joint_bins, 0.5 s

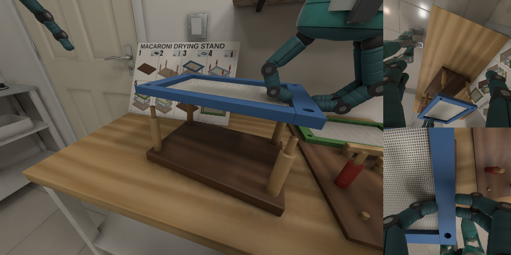R joints 76 53 -51 116 -98 99 6, 421 -129 166, 11 5 -99, -35 -93 -9, 23, tips 0 -21 129, 12 18 130, -12 18 130. L joints 70 79 -38 96 -75 100 43, 456 324 254, 2 -23 -97, 100 10 0, 126, tips 0 75 145, 12 -74 147, -12 -74 147. Torso joints 480. Base. Head 7 29. Camera 199 11 242, 87 10 -49, 12 -99 0

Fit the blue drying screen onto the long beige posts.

129 126 126 128 125 129 131 15 128 129 127 128 128 129 128 129 129 128 128 128 128 128 128 128 255 128 128 128 128 128 128 128 128 128 128 128 128 128 128 128
